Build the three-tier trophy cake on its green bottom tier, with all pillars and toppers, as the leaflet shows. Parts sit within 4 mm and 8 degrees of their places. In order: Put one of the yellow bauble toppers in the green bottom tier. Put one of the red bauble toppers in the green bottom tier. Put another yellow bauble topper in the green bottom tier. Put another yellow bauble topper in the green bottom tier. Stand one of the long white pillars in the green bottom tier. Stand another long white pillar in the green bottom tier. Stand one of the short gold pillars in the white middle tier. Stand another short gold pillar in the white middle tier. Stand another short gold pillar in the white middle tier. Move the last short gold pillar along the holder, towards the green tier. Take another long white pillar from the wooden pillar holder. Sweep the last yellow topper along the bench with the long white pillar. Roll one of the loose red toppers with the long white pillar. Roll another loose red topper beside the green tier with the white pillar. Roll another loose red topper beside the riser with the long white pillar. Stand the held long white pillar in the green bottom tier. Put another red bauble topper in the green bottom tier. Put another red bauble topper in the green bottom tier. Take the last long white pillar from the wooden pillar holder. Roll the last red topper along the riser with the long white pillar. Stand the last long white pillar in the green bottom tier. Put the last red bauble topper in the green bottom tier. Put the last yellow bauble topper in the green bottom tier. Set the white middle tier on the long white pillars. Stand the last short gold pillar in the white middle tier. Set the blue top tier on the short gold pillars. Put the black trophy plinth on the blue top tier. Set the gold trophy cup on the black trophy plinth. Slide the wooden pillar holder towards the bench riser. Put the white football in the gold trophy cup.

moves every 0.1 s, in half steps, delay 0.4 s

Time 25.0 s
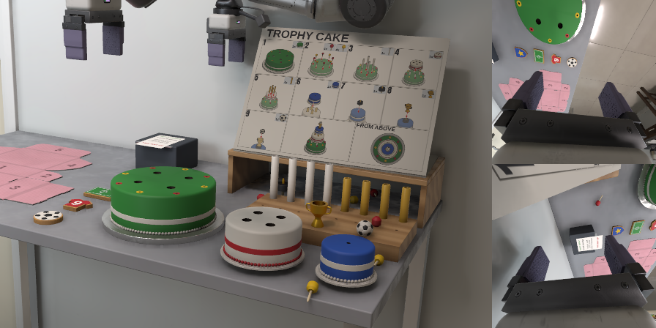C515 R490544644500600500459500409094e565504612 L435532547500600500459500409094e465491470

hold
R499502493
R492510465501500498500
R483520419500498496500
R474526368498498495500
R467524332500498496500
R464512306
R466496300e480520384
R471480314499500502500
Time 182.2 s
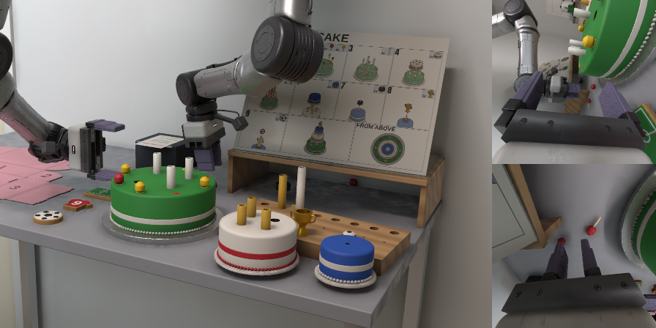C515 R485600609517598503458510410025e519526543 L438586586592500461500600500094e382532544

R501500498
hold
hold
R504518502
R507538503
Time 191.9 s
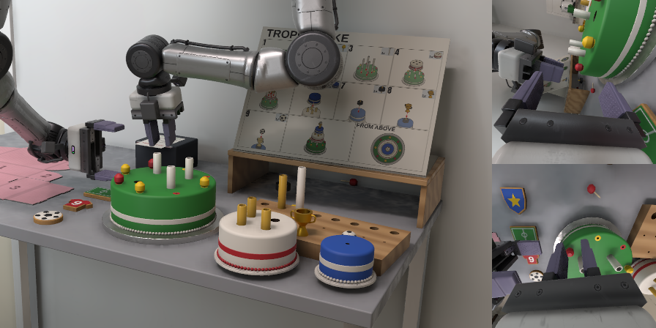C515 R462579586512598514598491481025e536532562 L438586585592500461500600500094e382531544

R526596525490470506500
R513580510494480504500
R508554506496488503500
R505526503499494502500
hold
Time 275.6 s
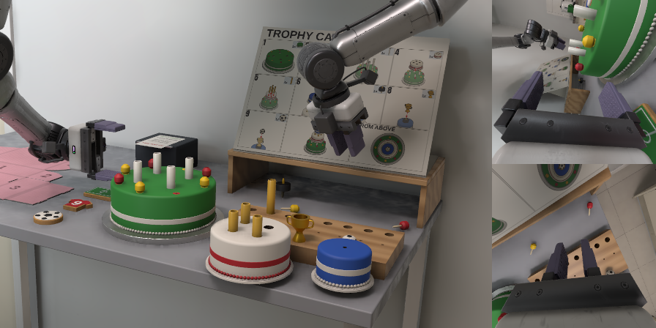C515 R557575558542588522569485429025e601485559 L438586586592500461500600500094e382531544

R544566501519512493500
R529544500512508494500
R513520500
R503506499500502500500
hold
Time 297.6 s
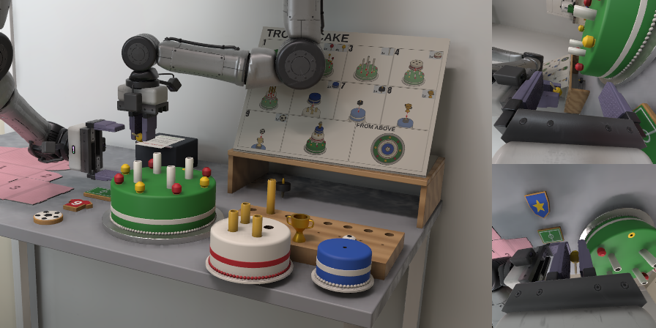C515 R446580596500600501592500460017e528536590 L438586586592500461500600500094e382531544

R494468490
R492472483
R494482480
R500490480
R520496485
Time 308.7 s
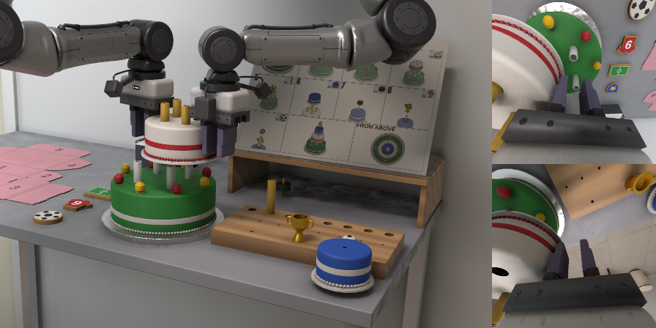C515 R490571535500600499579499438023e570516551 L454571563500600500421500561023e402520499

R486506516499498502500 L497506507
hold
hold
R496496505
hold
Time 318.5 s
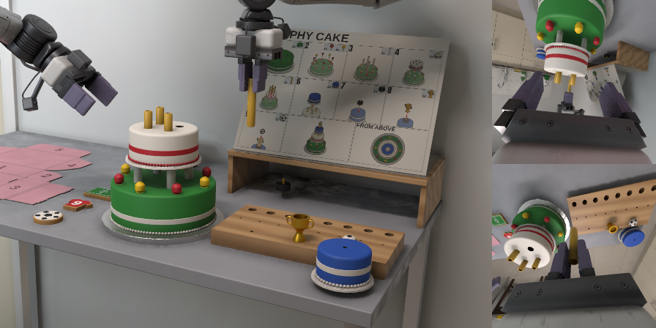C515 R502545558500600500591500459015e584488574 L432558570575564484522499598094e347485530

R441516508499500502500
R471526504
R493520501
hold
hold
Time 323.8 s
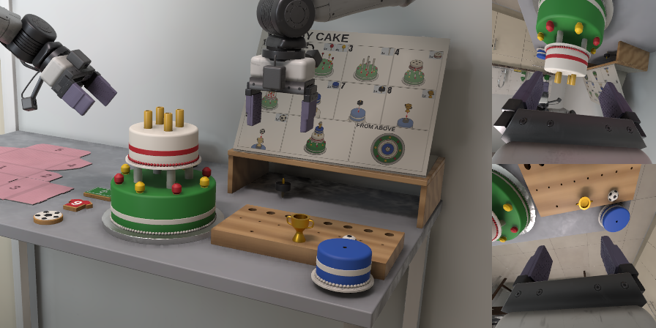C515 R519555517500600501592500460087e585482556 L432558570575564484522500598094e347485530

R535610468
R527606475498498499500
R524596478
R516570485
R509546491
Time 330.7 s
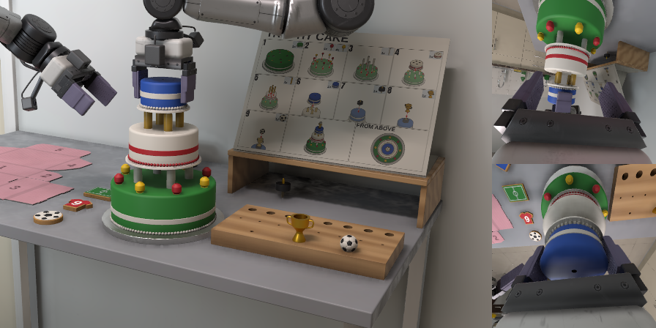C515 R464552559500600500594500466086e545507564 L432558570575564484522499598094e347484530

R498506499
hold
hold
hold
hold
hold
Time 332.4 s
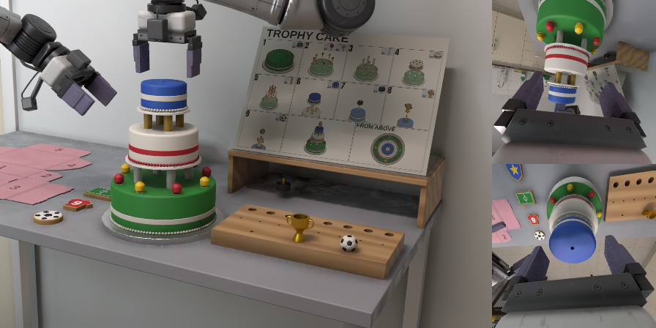C515 R466539561503600509594500466094e545506562 L431558571575564484522499598094e347485530

R615504557544502481500e585430447
R613518556544502481484e574438466
R597546548542500482500e553466501
R576576540538500485500
R549602528530500488500
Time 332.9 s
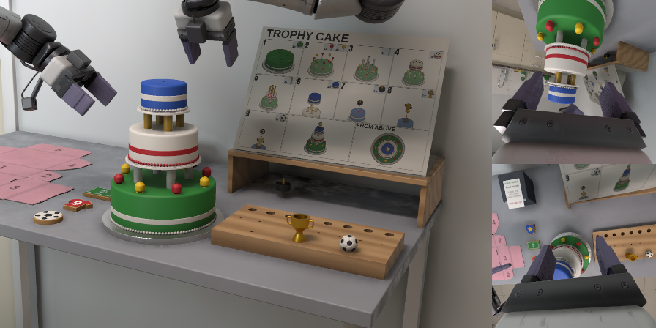C515 R489534573521584549593499462064e561496549 L431558570575564484522500598094e347485530

R530614516522500491500
R518618509517502492500
R516618508516502494500
R514618507516500494500
R514616507514500493500
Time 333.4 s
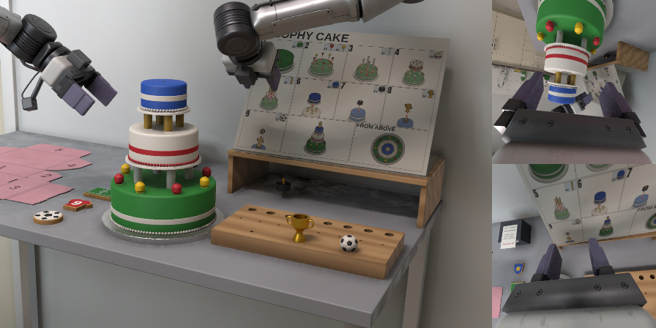C515 R512549585532559574592499461048e572489549 L432558571575564484522499598094e347485530

R514608507512500494500
R514596504512502494500
R513572502509502495500
R506548501504500497500
R506526501501500498500
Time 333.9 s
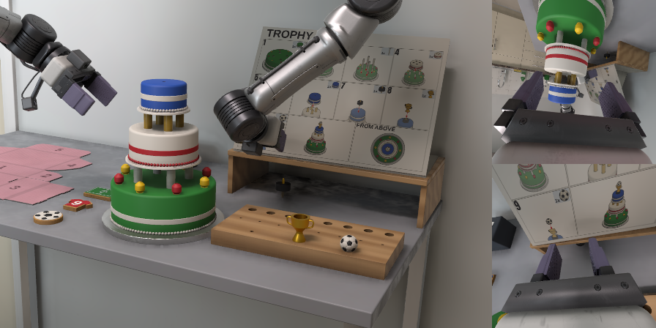C515 R516580587536543583592500460048e555500553 L432558570575564484522500598094e347485530

hold
hold
hold
hold
hold
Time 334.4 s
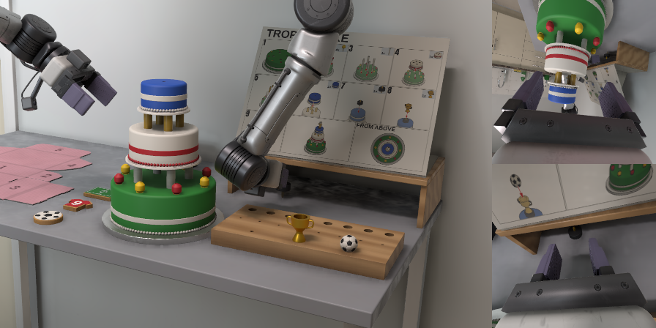C515 R518597589537536586592500460048e536507558 L432558571575564484522499598094e347485530

R508506517
R516514536
R524520553
R525522554
R524522553
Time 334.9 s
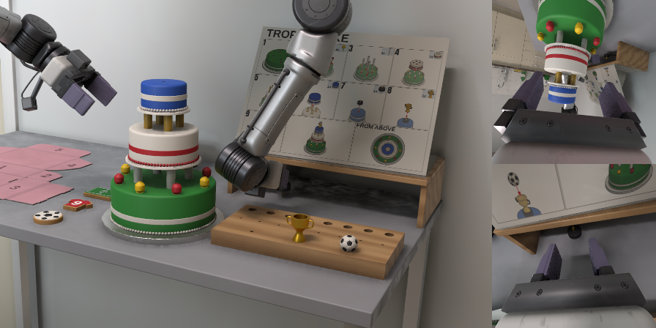C515 R519597589538536585592500460048e536507559 L431558570575564484522499598094e347485530

R522520548
R517516539
R512512526
R506506512
hold
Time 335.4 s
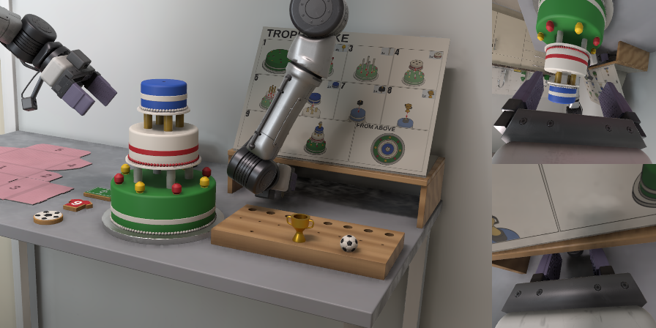C515 R524603602538536586592500460048e535509566 L432558570575564484522499598094e347485530

R500500500
R500500500500500500493
hold
R500500500
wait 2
R500500500500500500493
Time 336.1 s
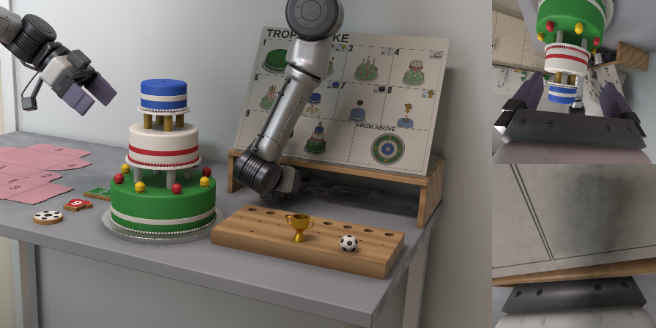C515 R527605607538536585592500460048e534510570 L432558571575564484522499598094e347485530

hold
R500500500500500500493
hold
hold
hold
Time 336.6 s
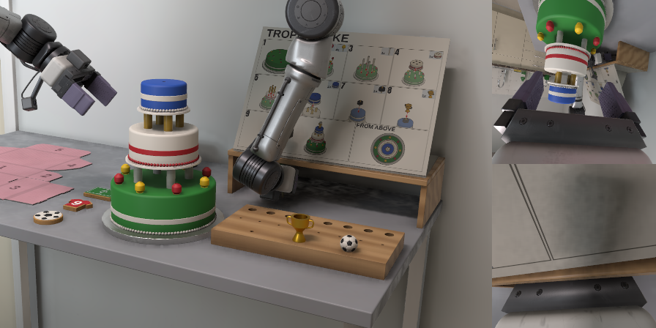C515 R527605607538536585592500460034e534510570 L432558571575564484522499598094e347485530

R500500500500500500493
R500500500500500500504
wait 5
R490488480
R481476456
R474470434
R467464429
R466448437500498500500
R473430450500496500500
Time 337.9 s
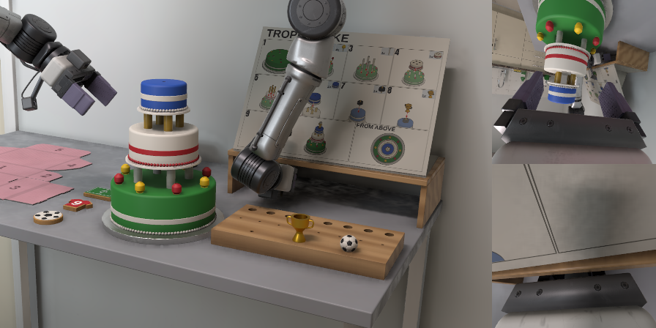C515 R525603604538536585592500460032e535510569 L431558571575564484522499598094e347485530

R482406472500494500500e583468469
R485386489502492501500
R486376496502492501500
R485370495503492499500
R483368494503492499500
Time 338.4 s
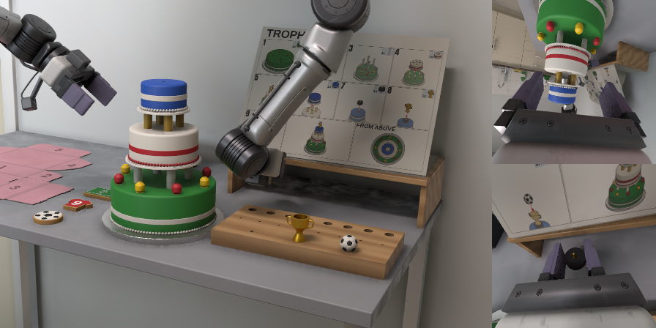C515 R518589588536537586592500461032e544505557 L431558570575564484522499598094e347485530

R483370494503492499500
R479372492500490500500
R469376485500488500500e531462468
R444394473503486499500e501476456
R417420461503482499500e470496455
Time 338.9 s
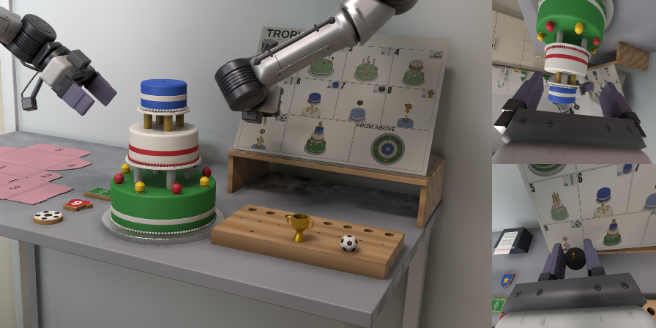C515 R513556586530537588595500468032e566494551 L431558571575564484522499598094e347485530

R392454451502480501500e444514460
R384480445502478501500
R377494442502476501500
R381500444500476500500
R393502450500472500500
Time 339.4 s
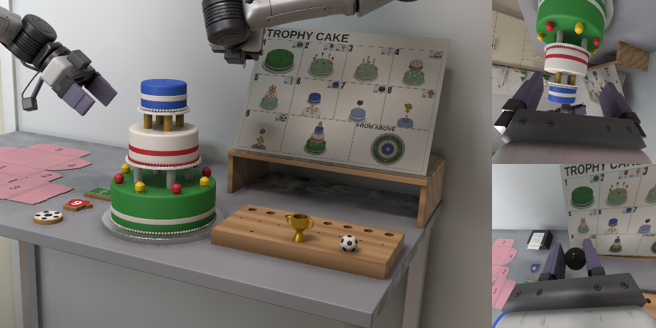C515 R499529579519538591598500480032e570487543 L432558570575564484522500598094e347485530

R411506458502468501500e455518501
R442518473502476501500
R472528489500486500500
R488522497
R498508499500498500500
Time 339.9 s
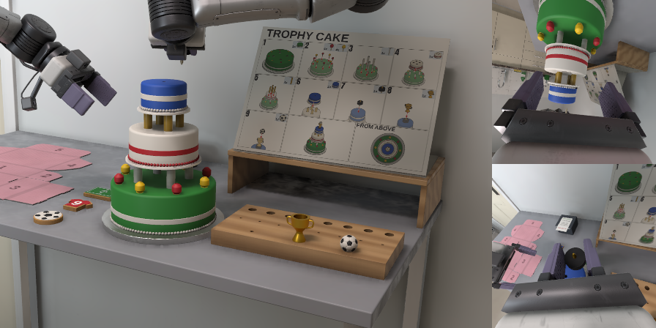C515 R469527564498537593600500502032e550492534 L431558570575564484522500598094e347485530

R500502500
hold
hold
hold
R500506500
R502514501
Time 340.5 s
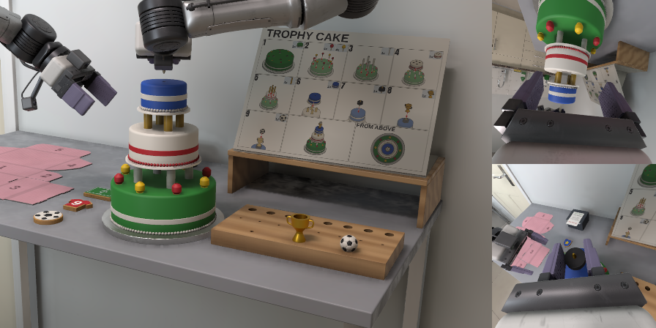C515 R464531562490536593599500511032e546495535 L432558571575564484522499598094e347485530

R502518501
R500518500
R500516500
R500514500
R500508500
hold
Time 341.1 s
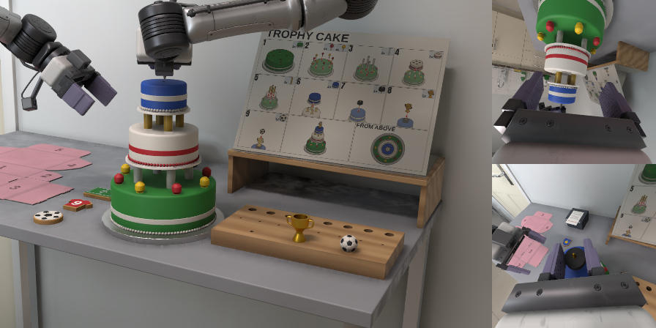C515 R464534562490536593599500511032e545495536 L432558571575564484522499598094e347485530

hold
R500510500
R500516500500500500512
R499512502
hold
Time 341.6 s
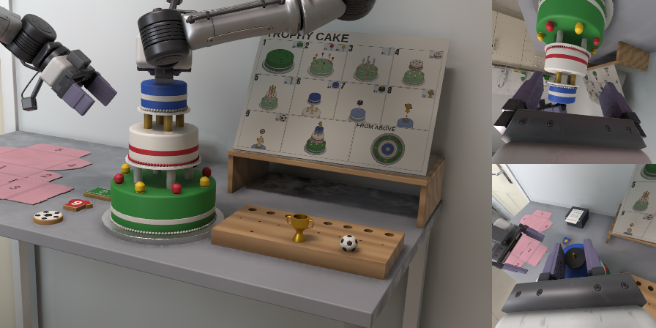C515 R464537562490536593599500511032e545496537 L431558571575564484522499598094e347485530

hold
hold
hold
hold
hold
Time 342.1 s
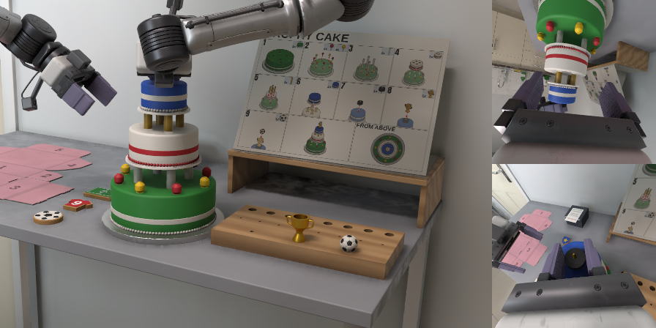C515 R464539562490536593599500511038e544496537 L432558571575564484522499598094e347485530

R503484479
R505468461
R509472449495500502500 L501500498
R512488451490502502500
R524518445482504505500
R533546434472506507500
R548566421463508509500
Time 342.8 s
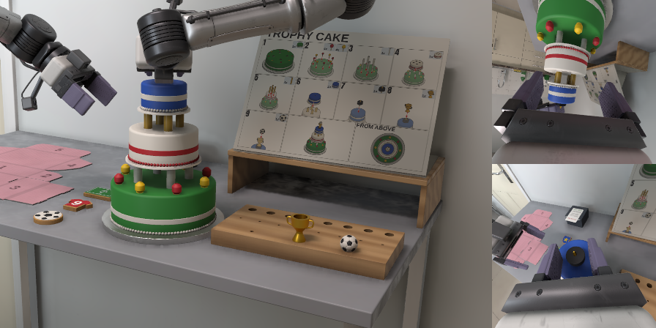C515 R464536558490536593599500511044e545494535 L431558571575564484522499598094e347485530

R555574416457510511506
R569582420453514511500e531484495
R575584429451516510514
R583586442450516507500
R588584451450516507518
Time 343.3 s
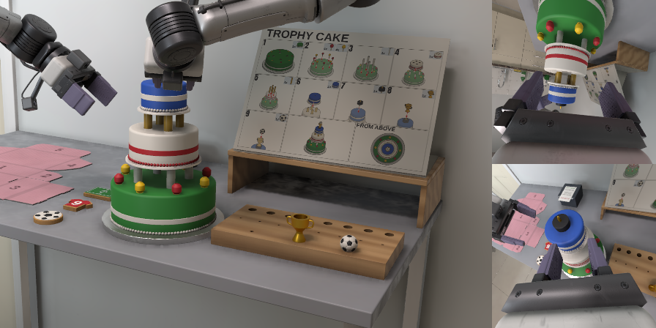C515 R472542542491554584600507506044e548489528 L432558571575564484522500598094e347485530

R593584462449518505500
R596584470449518505503
R599580483452518504500
R600576494453518502500
R595570505458518500500
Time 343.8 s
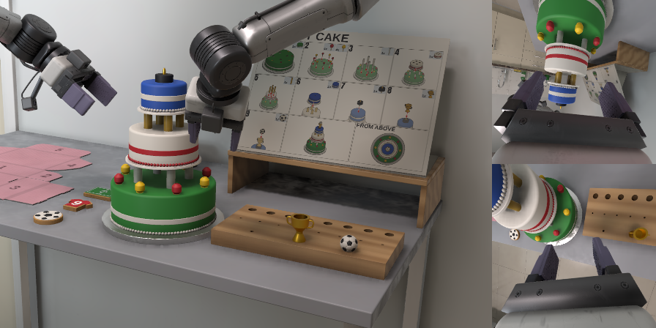C515 R492565524495584554598514487063e559485530 L432558570575564484522500598094e347485530

R584560513463516498500
R563542512474510499500
R540528508482506500500
R518512500
R506504501
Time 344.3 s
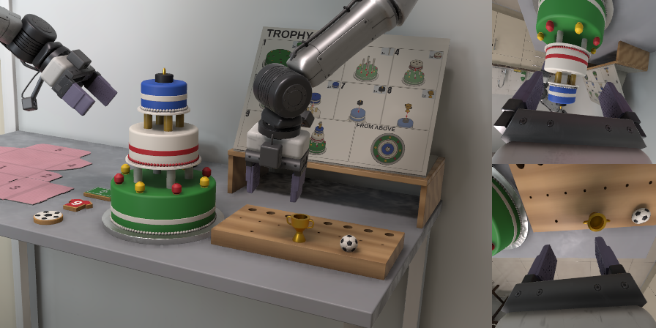C515 R518586520499599514594506466066e572484541 L432558571575564484522499598094e347485530

hold
hold
R504520502
R507538503498502499500
R505542504
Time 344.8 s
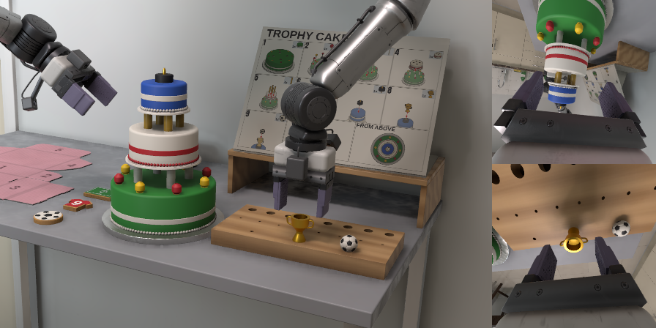C515 R528592522499600500592501460066e577485547 L432558570575564484522499598094e347485530

R502532501500500500500
R500518500
hold
R500500500
R500500500500500500496
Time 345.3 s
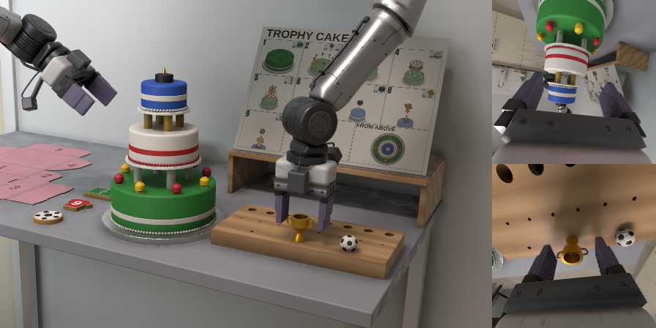C515 R529599523500600500591500460066e573488548 L432558571575564484522499598094e347485530

hold
hold
hold
R500500500500500500496
hold
R500500500500500500496
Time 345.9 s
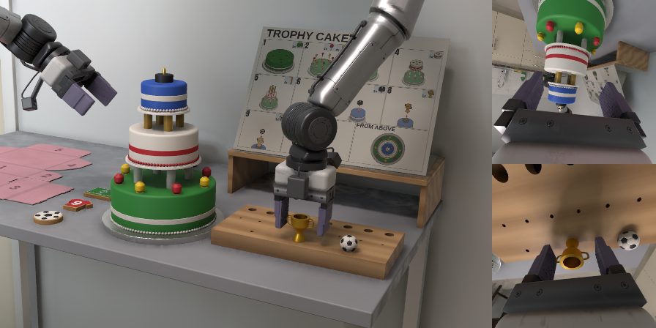C515 R529601522500600500592500460066e571489548 L432558570575564484522499598094e347485530

hold
R500500500500500500496
hold
R500500500500500500496
hold
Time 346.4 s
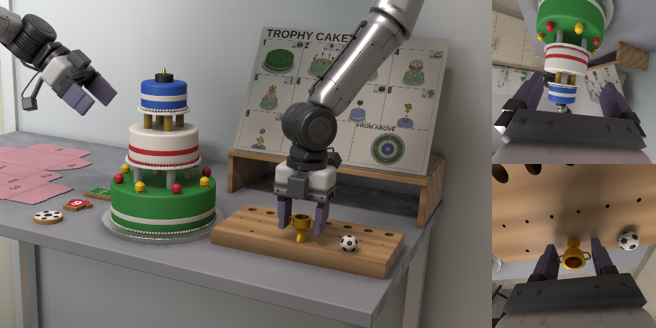C515 R529601523500600500592500460054e571489548 L432558570575564484522499598094e347485530

hold
R498476499
R495454496
R483450485
R461460475
R433456459
R416448449e465500461
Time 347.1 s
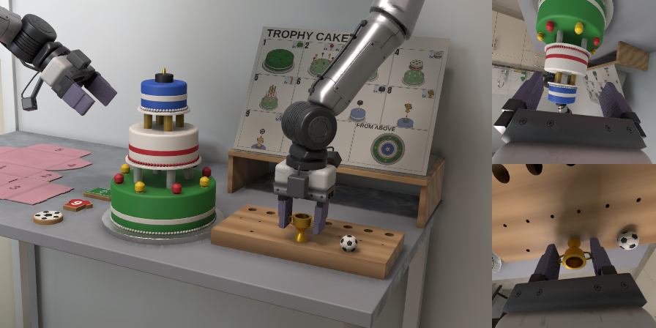C515 R529599523500600500592500460051e573488548 L431558571575564484522499598094e347485530

R407442445
R401438451
R401430466
R403422485500498500500
R406418511
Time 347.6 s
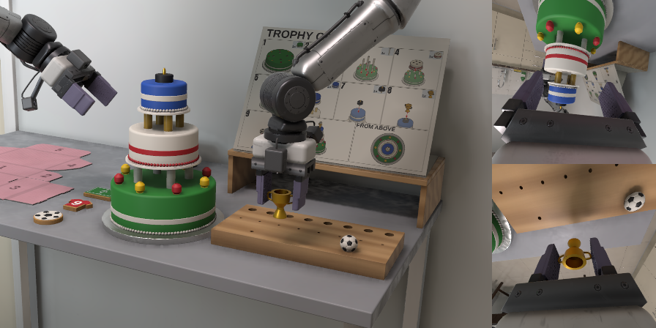C515 R517586514500600500592500460051e571485541 L432558570575564484522499598094e347485530

R410416531
R415416544
R422416554
R431418567
R442424581
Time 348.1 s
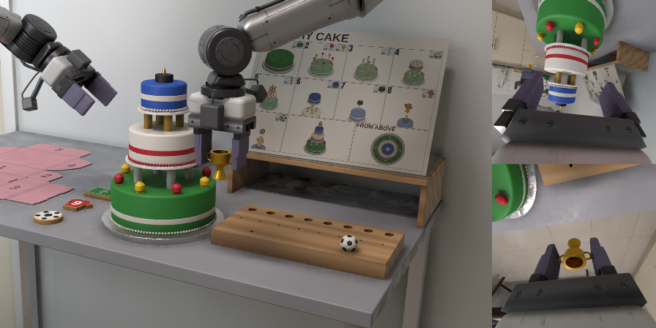C515 R491567508500600500592500461051e561484530 L432558570575564484522499598094e347485530

R456432597501498498500
R470438605
R478444611
R483448611
R486454600
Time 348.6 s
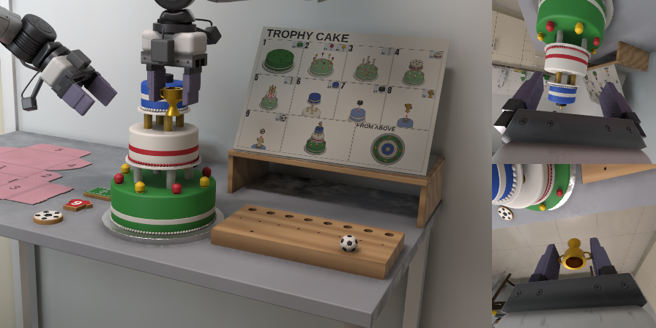C515 R471544523500600499592500461051e552485527 L432558570575564484522499598094e347485530

R488466581
R494494550
R496514527
R499516511
hold
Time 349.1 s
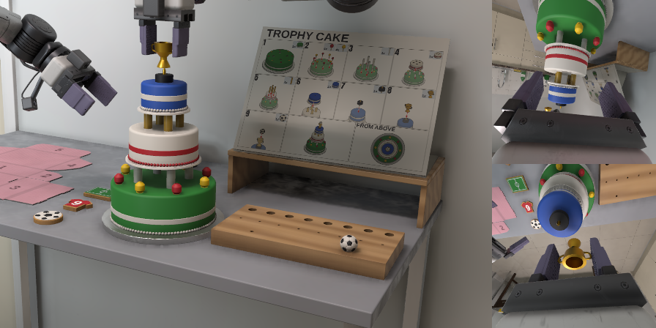C515 R465529552500600499592500461051e543493532 L432558571575564484522499598094e347485530

hold
hold
hold
hold
R501508503
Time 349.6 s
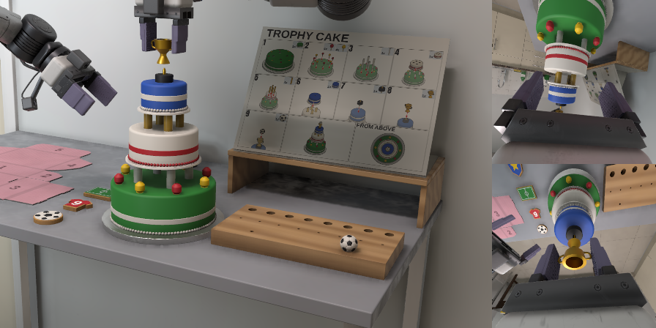C515 R464530559500600500592500461051e541496536 L432558570575564484522499598094e347485530

R503516504
R503518504
R501516503
R500510500
R500504500
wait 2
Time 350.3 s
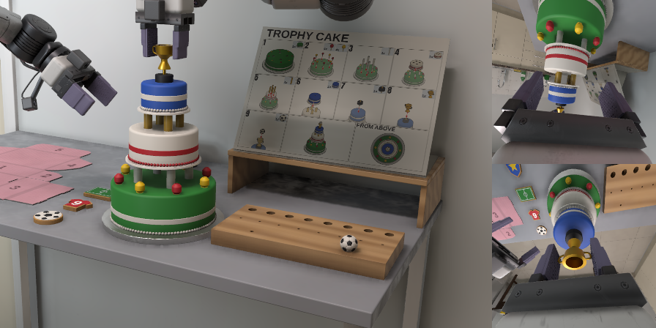C515 R464533560500600500592499461051e542496536 L432558571575564484522499598094e347485530

R500504500
R500508500500500500512
hold
hold
hold
hold
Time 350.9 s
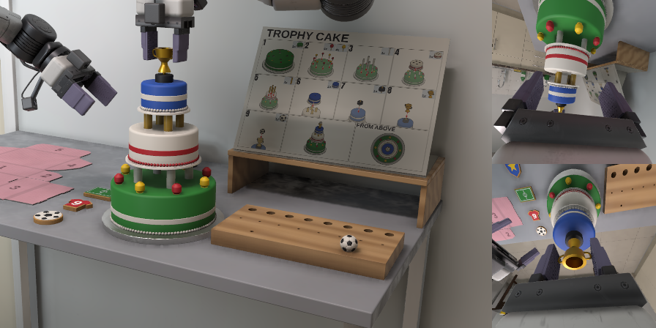C515 R464534560500600500592499461051e542496537 L432558571575564484522499598094e347485530

hold
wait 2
R498476499
R500454496
R497454479e491488476
R496468458e494470453
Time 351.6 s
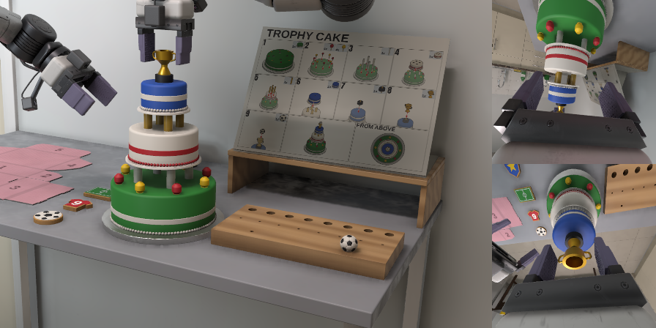C515 R464535560500600500592499461063e542496537 L432558571575564484522499598094e347485530

R492478428e496452434
R490482400e504448436
R493482384
R500482378500500500497
R520484379
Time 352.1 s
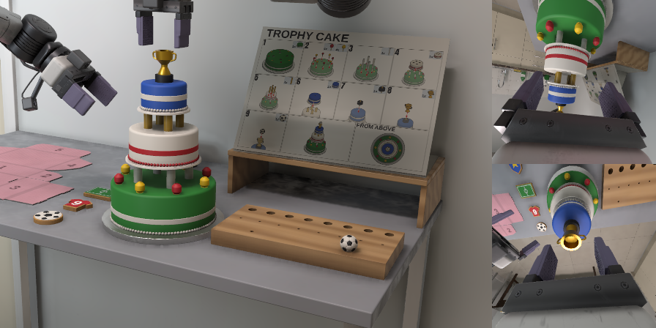C515 R464526555500600500592500461063e541493531 L432558571575564484522499598094e347485530

R542488383
R568492395499500502497
R583496404499502502493e581474516
R592498413e579484529
R597504417500500500496e572496539
